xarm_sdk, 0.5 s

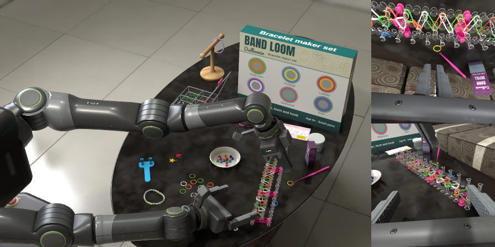R 710 308 37, 42 87 -26, 90 -43 1, 110. L 788 464 72, 45 10 -89, -21 98 0, 8. Camera 1094 -612 1123, -39 67 -63, 88 48 -3
right.set_servo_cartesian([709.6, 307.7, 36.5, 178.2, -75.1, 66.0])
right.set_gripper_position(850)
left.set_servo_cartesian([787.8, 463.6, 72.2, -179.9, 27.2, -167.7])
left.set_gripper_position(61)

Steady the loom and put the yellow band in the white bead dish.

right.set_servo_cartesian([709.5, 307.7, 35.7, 179.1, -74.9, 65.1])
left.set_servo_cartesian([793.0, 464.3, 57.9, -179.8, 29.0, -167.6])
left.set_gripper_position(38)
